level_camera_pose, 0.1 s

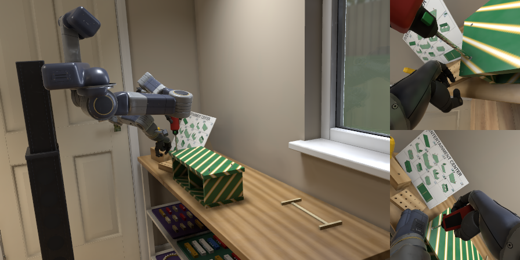R -128 272 1642, 13 99 3, 64 -11 76, 34, tips -7 20 121, 21 63 123, 6 75 125, -13 78 121, -27 68 109. L -187 456 1667, -10 98 15, -60 6 -80, 8, tips 18 -30 107, 18 -64 108, 6 -43 74, -10 -40 66, -22 -39 59. Base. Camera 1330, -1 20 98, 100 6 0
R468568660513599503564489576034t500500500i500500500m500500500r500500500l500500500 L453614667490598515440506420008t500500500i500500500m500500500r500500500l500500500 B500500500

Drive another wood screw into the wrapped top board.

R468571660512599502566491575018t522531494i500492498m498488498r501498500l500501500 Lm500499499r500500499l500500499
